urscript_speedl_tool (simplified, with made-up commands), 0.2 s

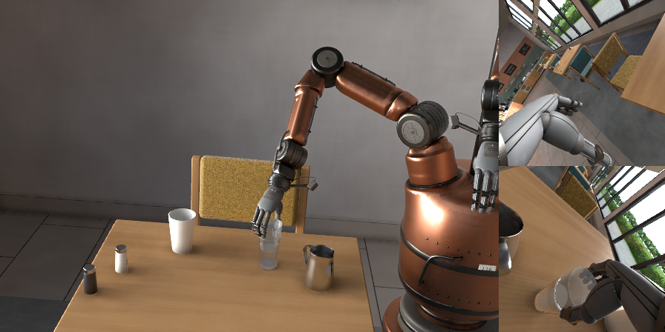R 98 838 1533, 1 100 1, -59 1 -81, 55, tips 12 6 104, 17 74 105, 3 73 105, -10 69 102. L 495 541 1165, 0 100 0, 32 0 95, 81, tips 13 10 103, 18 -89 104, 3 -89 105, -11 -90 102. Camera 952, 2 39 92, 100 -5 0

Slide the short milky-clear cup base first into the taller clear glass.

right: speedl(in_tool([0.000, 0.000, 0.000, 0.00, 0.00, 0.00]), a=5)
right: rq_move(84)
right: set_thumb([-0.001, -0.054, 0.001])
right: set_index([-0.002, 0.034, -0.001])
right: set_middle([-0.001, 0.023, -0.002])
right: set_ring([0.000, 0.000, 0.000])
left: speedl(in_tool([0.000, 0.000, 0.000, 0.00, 0.00, 0.00]), a=5)
left: rq_move(0)
left: set_thumb([0.000, 0.000, 0.000])
left: set_index([0.000, 0.000, 0.000])
left: set_middle([0.000, 0.000, 0.000])
left: set_ring([0.000, 0.000, 0.000])
